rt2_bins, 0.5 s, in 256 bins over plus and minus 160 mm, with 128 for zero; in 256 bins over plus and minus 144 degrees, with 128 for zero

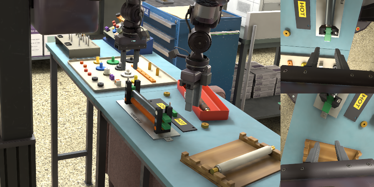R 396 -233 143, 0 0 -100, 85 52 1, 38. L 357 167 138, 0 0 -100, -100 0 0, 38. Base. Camera -332 -1357 706, 41 83 -37, 91 -41 6

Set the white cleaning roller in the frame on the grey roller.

0 173 42 127 128 128 167 168 128 127 128 128 128 128 168 128 128 128
